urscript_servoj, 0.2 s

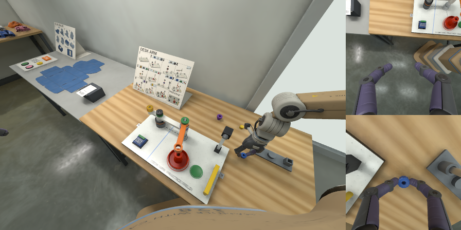R joints 90 66 -121 118 -61 -15 -123, 268 -399 855, 0 0 -100, -15 -99 0, 22, tips 0 -18 146, 0 20 146. L joints 150 60 -118 114 -84 32 -167, 357 356 1189, 23 -19 -95, -64 -77 0, 50, tips 0 34 146, 0 -33 147. Torso joints 562. Base. Head -13 49. Camera 93 -18 1429, 64 -15 -75, -22 -98 0
servoj([1.5665, 1.1605, -2.1145, 2.0649, -1.0709, -0.2618, -2.1501]) # right
rq_move(211) # right
set_thumb([0.000, -0.018, 0.146]) # right
set_index([0.000, 0.020, 0.146]) # right
servoj([2.6225, 1.0555, -2.0630, 1.9911, -1.4717, 0.5521, -2.9083]) # left
rq_move(154) # left
set_thumb([0.000, 0.034, 0.146]) # left
set_index([0.000, -0.033, 0.147]) # left
set_torso([0.562])
set_base([0.000, 0.000, 0.0000])
set_head([-0.2219, 0.8494])

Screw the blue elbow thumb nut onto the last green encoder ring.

servoj([1.6845, 1.1170, -2.0492, 2.0449, -1.2046, -0.1338, -2.1286]) # right
rq_move(242) # right
set_thumb([0.000, -0.004, 0.140]) # right
set_index([0.000, -0.001, 0.138]) # right
servoj([2.6214, 1.0547, -2.0635, 1.9895, -1.4710, 0.5517, -2.9093]) # left
set_base([0.000, 0.000, -0.0002])
